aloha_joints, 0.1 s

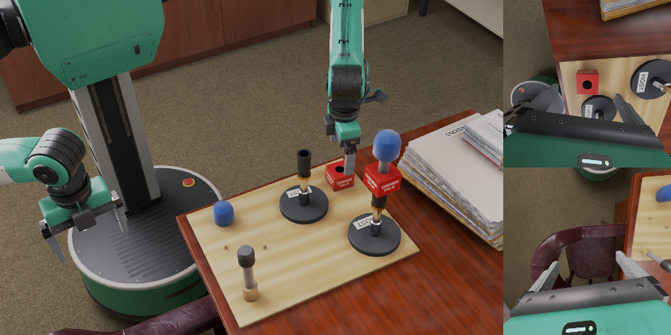R joints 83 39 -72 89 -96 103 -131, 651 -224 247, 0 0 -100, 0 100 0, 110. L joints 96 57 -112 95 92 -73 -74, 601 384 108, -1 1 -100, 94 -35 -1, 110. Torso joints 610. Camera 1372 -248 1036, -64 32 -70, 50 86 -6
[1.677, 0.999, -1.952, 1.654, 1.600, -1.282, -1.289, 1.00, 1.450, 0.673, -1.264, 1.554, -1.676, 1.791, -2.288, 1.00, 0.610]

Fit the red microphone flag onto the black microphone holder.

[1.651, 0.990, -1.975, 1.641, 1.587, -1.235, -1.134, 1.00, 1.446, 0.674, -1.266, 1.556, -1.679, 1.787, -2.288, 1.00, 0.612]
